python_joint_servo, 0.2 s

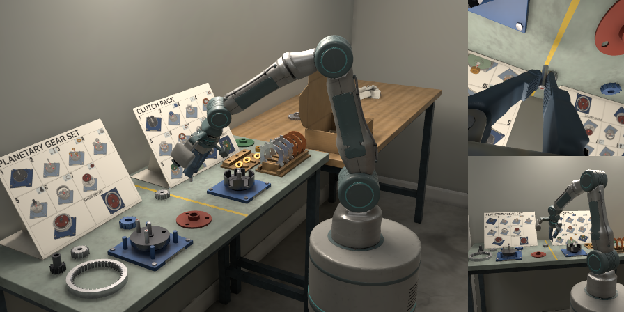R joints -21 7 116 -21 31 35, 550 148 101, 49 -1 -87, -1 100 -1, 10. Torso joints 19. Base. Camera -450 1593 838, 46 -81 -36, -87 -49 -2
arm.servo_j([-0.359, 0.124, 2.031, -0.358, 0.535, 0.618])
arm.gripper.move(0.010)
torso.move(0.019)
base.move(0.000, 0.000, 0.000)

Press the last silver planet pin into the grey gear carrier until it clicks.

arm.servo_j([-0.455, 0.134, 2.022, -0.308, 0.524, 0.539])
arm.gripper.move(0.000)
